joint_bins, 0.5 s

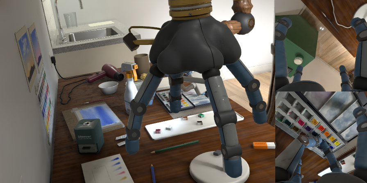R joints 0 -6 -19 107 -2 -101 -70, 468 -91 38, 0 0 -100, 3 100 0, 0, tips 0 -10 177, 116 0 177, 0 9 177, -118 0 177. L joints 2 62 69 72 -56 -99 24, 680 661 288, 0 0 -100, 0 -100 0, 195, tips 0 110 179, 110 0 179, 0 -110 179, -110 0 179. Torso joints 501. Base. Camera 848 1082 526, -17 -93 -34, -97 22 -12

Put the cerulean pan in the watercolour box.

128 128 128 126 128 130 128 0 128 128 128 128 128 128 128 128 128 128 128 128 128 128 128 128 128 128 128 255 128 128 128 128 128 128 128 128 128 128 128 128 128 128 128 128
